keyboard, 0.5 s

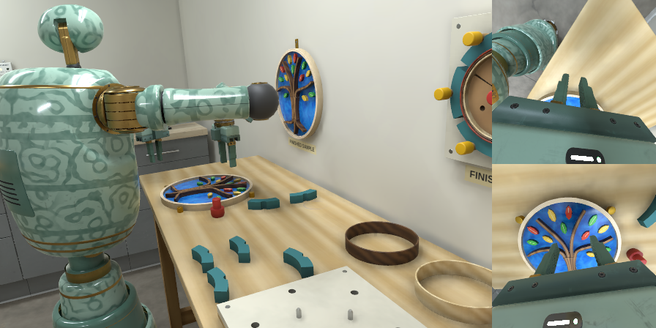R -84 312 1212, 0 100 1, 48 1 -88, 59. L -353 316 1350, 0 100 1, 70 0 71, 21. Base. Camera 416, -2 26 97, 100 8 0

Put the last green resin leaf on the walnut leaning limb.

R> d5 r35 s62
